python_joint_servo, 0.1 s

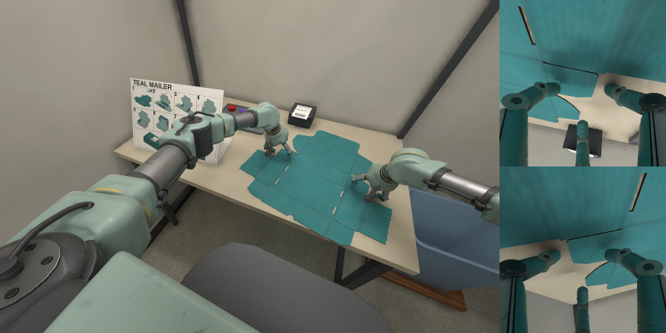R joints 81 30 -102 77 78 -62 35, 683 -180 32, 48 5 -87, 64 67 39, 70, tips 0 -43 147, 37 21 147, -37 21 147. L joints 76 22 -87 49 95 -59 -18, 744 174 31, 44 -21 -87, -38 84 -39, 69, tips 0 42 146, 37 -22 147, -37 -22 147. Torso joints 338. Base. Camera 101 34 593, 62 29 -73, 42 -91 0
right.servo_j([1.421, 0.517, -1.778, 1.349, 1.361, -1.088, 0.612])
right.gripper.move(0.070)
right.move_thumb(0.000, -0.043, 0.147)
right.move_index(0.037, 0.021, 0.147)
right.move_middle(-0.037, 0.021, 0.147)
left.servo_j([1.318, 0.378, -1.511, 0.853, 1.663, -1.028, -0.309])
left.gripper.move(0.069)
left.move_thumb(0.000, 0.042, 0.146)
left.move_index(0.037, -0.022, 0.147)
left.move_middle(-0.037, -0.022, 0.147)
torso.move(0.338)
base.move(0.000, 0.000, 0.000)

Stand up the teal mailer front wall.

right.servo_j([1.421, 0.519, -1.777, 1.352, 1.357, -1.087, 0.614])
left.servo_j([1.317, 0.380, -1.510, 0.856, 1.662, -1.026, -0.309])
left.gripper.move(0.071)
left.move_thumb(0.000, 0.045, 0.146)
